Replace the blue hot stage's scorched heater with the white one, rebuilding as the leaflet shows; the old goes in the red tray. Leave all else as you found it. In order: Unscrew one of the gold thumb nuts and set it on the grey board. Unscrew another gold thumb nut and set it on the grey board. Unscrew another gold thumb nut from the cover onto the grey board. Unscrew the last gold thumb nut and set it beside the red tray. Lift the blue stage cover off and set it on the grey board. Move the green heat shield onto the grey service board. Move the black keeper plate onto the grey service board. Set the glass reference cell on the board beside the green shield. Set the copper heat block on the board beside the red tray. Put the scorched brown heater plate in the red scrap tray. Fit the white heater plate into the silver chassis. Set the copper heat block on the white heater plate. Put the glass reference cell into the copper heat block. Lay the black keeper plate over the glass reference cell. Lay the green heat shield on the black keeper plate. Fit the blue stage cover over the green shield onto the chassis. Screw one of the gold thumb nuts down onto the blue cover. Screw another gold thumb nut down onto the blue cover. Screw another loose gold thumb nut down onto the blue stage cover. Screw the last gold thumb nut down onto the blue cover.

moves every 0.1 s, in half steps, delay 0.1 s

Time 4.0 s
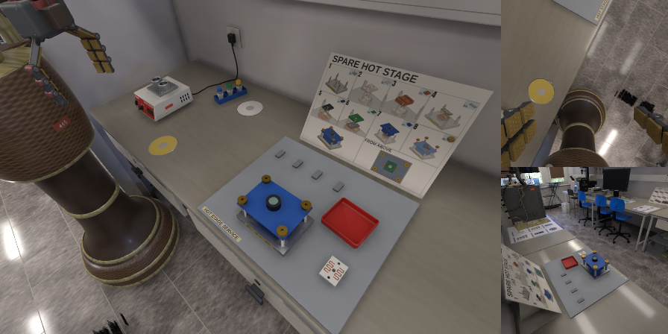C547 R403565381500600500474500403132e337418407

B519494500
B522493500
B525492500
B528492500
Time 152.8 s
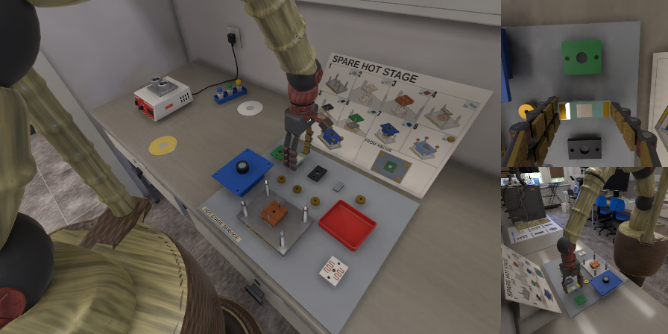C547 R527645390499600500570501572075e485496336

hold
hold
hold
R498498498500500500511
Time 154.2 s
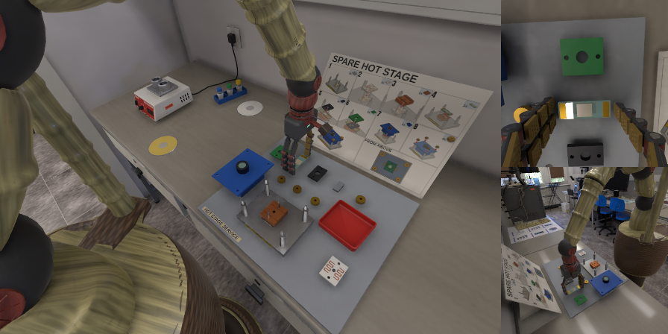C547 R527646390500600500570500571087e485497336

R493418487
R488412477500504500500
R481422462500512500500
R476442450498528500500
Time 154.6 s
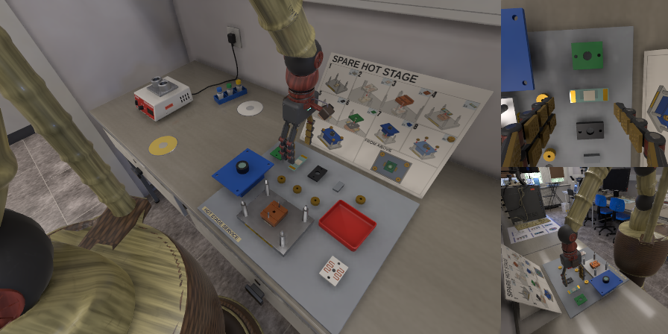C547 R525630386500600501572499570087e480486330

R471462441498558500500
R467476433500582500500
R461486418500590502500
R456492406498590502500
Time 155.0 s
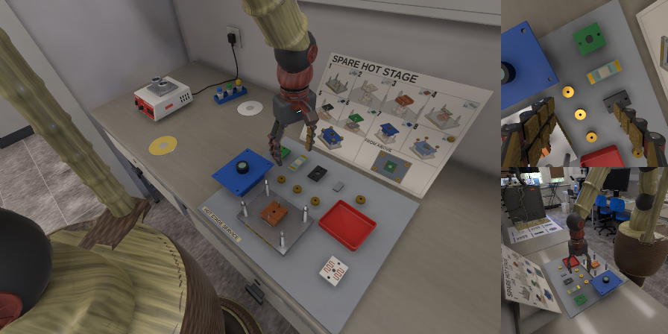C547 R519623373501600501596499529087e474476320

R454496400498588500500
R452498400498586500500
R456498406500584502500
R461498416500576502500
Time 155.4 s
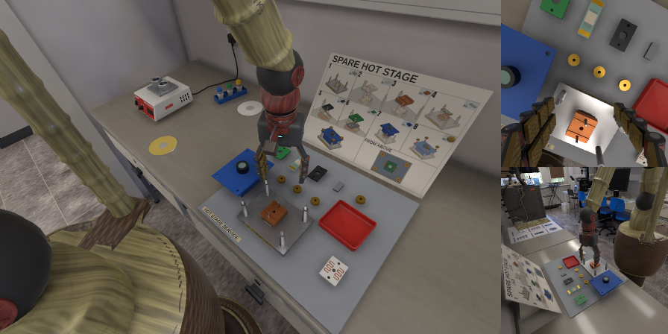C547 R510622351501600501593500464087e468468309

R469502435498560500500
R479510458498542500500
R488526477
R493542487498504502500
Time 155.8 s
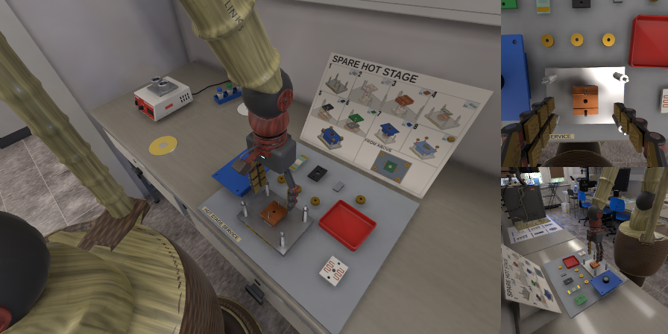C547 R505625339501600501571500430087e465465302

R496554496
R496556498500500500500
R496546498
R498528498
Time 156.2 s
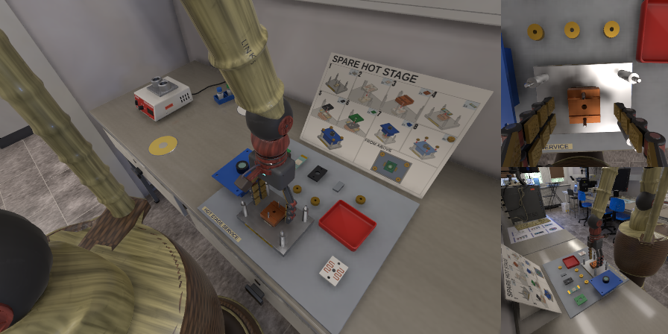C547 R504637338500600500571500430087e471472307

R496512498
hold
hold
R498496500500500500460
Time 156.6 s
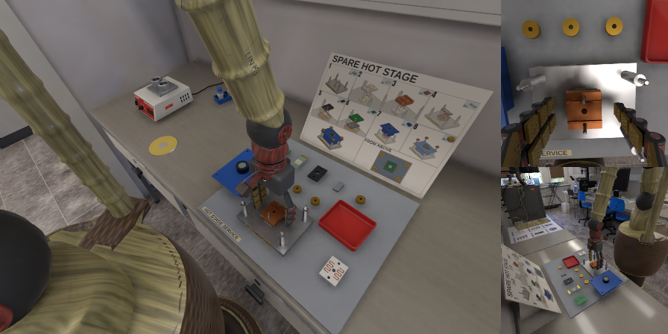C547 R504640338500600500571500430087e474475309

R498496500500500500460
R498496498500500500460
hold
R498498498500500498461
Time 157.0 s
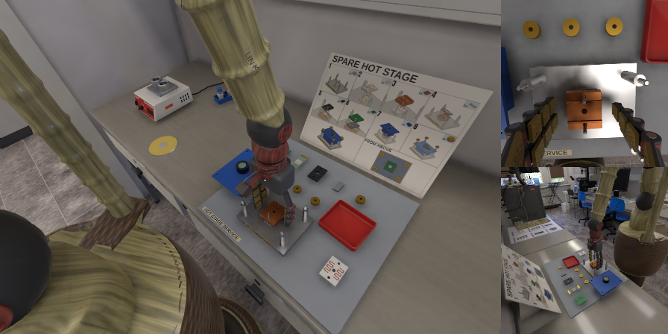C547 R504640338500600500571500430078e474475309

hold
R498496500500500500500
hold
hold
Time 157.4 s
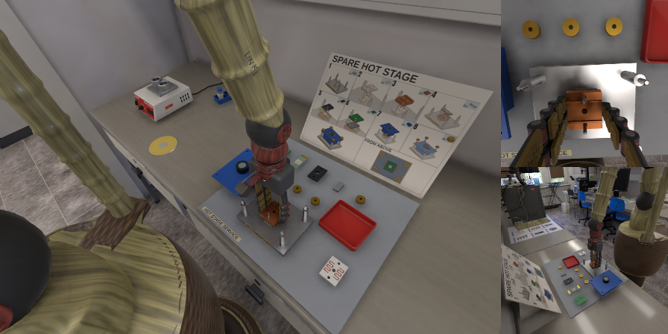C547 R504640338500600500571500430050e473475309

hold
hold
R498486498500500500504
R498472498
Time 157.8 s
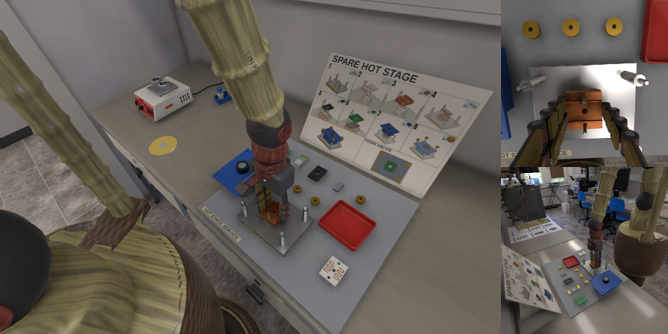C547 R504640338500600500571500430049e474475309

R498452500
R500432500
R508430505
R521442510
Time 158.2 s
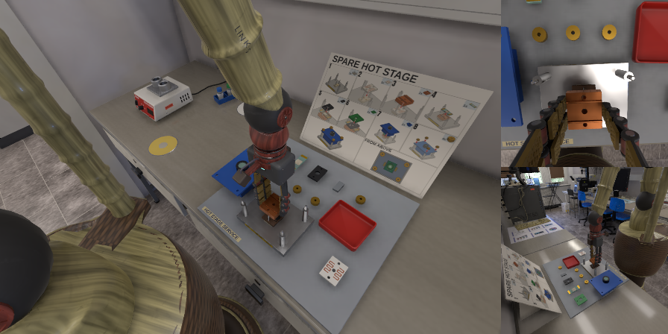C547 R504629338500600500571500430049e469469305

R539462519
R556476529
R571486536
R583492539
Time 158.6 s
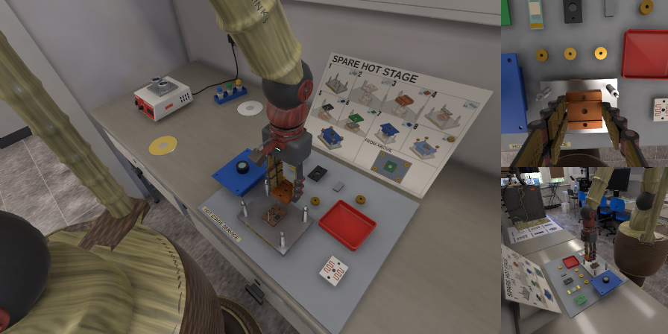C547 R514622344499600500571500430049e469467303

R589494544
R589494544
R589498544
R587506543
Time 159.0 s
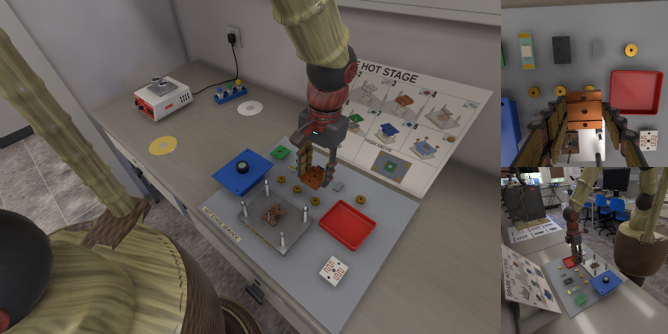C547 R534622353499600499571500430049e480473309

R575520538
R562536529
R544552522
R529566514
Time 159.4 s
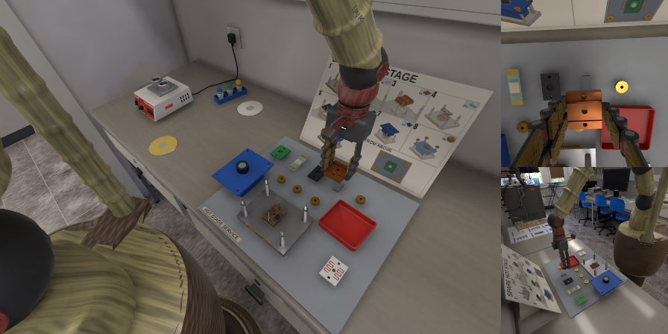C547 R550629362499600499571500430049e491483315

R513566507
R504556502
R498536498
R494522498
